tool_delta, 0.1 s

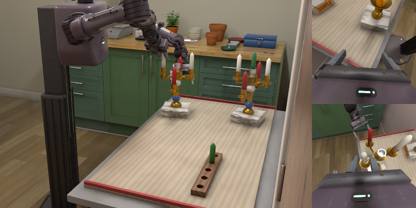R 39 406 1818, 32 71 63, 89 0 -46, 33. L 161 622 2054, 3 72 -69, -100 0 -4, 110. Base. Camera 729, 0 34 94, 100 -1 0

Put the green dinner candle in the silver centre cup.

R491502474500500500500 L500500500 B500500500
